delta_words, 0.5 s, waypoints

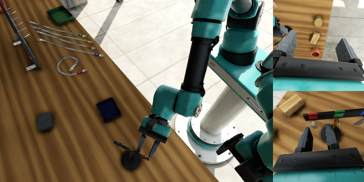R 47 604 173, -39 48 -79, -91 -8 40, 32. L 245 420 80, 0 100 0, 48 0 -88, 94. Camera 695, 2 83 56, 100 -3 0

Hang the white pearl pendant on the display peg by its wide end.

R right 10 up 8 away 19 open 40 L right 0
